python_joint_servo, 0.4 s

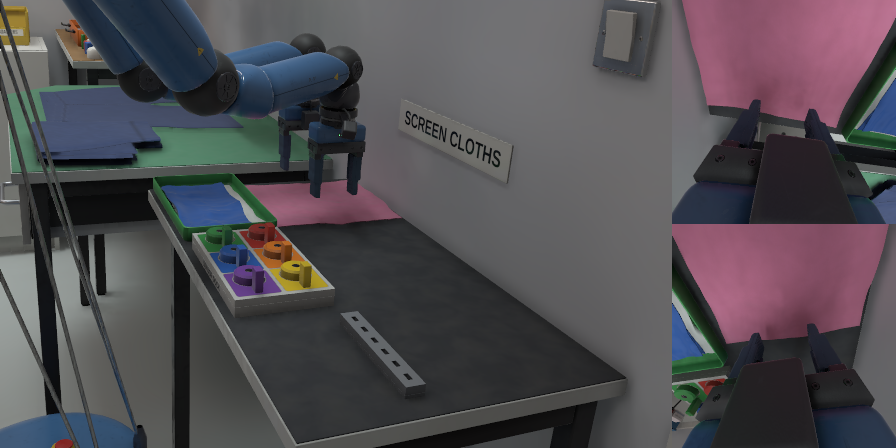R joints -29 36 60 0 -96 -62, 578 53 61, 1 0 -100, 100 0 1, 64. L joints 2 24 80 0 -104 -92, 582 232 61, 1 0 -100, -100 1 -1, 64. Torso joints 633. Base. Camera 31 -1161 472, 39 85 -34, 92 -39 7
right.servo_j([-0.497, 0.632, 1.052, -0.008, -1.675, -1.074])
right.gripper.move(0.064)
left.servo_j([0.034, 0.427, 1.395, 0.004, -1.815, -1.608])
left.gripper.move(0.064)
torso.move(0.633)
base.move(0.000, 0.000, 0.000)

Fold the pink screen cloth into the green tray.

right.servo_j([-0.486, 0.677, 0.969, -0.004, -1.646, -1.085])
left.servo_j([0.033, 0.468, 1.325, 0.004, -1.796, -1.608])
